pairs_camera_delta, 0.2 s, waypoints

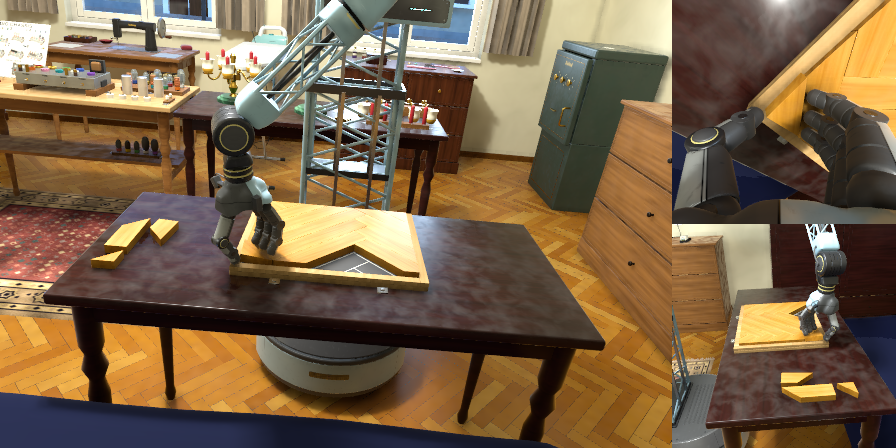R -195 54 1138, 3 86 52, 73 -37 58, 55, tips 0 -40 176, 30 38 178, 0 38 178, -30 38 178. Camera 612, 8 -90 -43

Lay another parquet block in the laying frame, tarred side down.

position x=+0 y=-4 z=-3 grip=+2 thumb thumb_x=+0 thumb_y=-1 thumb_z=+0 index index_x=+0 index_y=+1 index_z=+0 middle middle_x=+0 middle_y=+1 middle_z=+0 ring ring_x=+0 ring_y=+1 ring_z=+0
